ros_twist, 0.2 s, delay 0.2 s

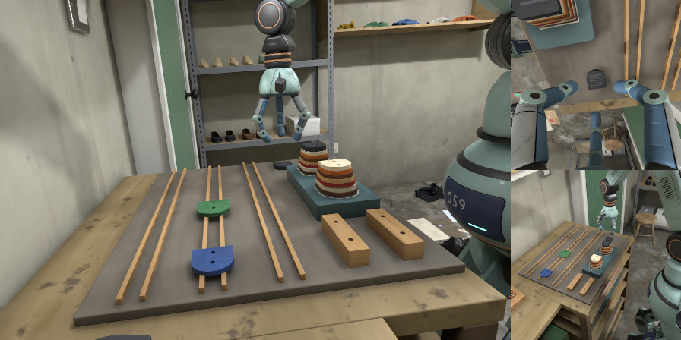R 379 -207 93, 0 0 -100, 77 -63 0, 61, tips 0 -38 146, 33 19 146, -33 19 146. Base. Camera 525 537 229, -10 -96 -28, -99 12 -7

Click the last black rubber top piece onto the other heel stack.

twist: {linear: {x: 0.000, y: -0.001, z: -0.026}, angular: {x: 0.00, y: 0.00, z: 0.00}}
gripper: {position: 0.052}
thumb: {thumb_x: 0.000, thumb_y: 0.025, thumb_z: -0.005}
index: {index_x: -0.029, index_y: -0.019, index_z: -0.005}
middle: {middle_x: 0.030, middle_y: -0.021, middle_z: -0.005}
cmd_vel: {linear: {x: 0.000, y: 0.000}, angular: {z: 0.00}}
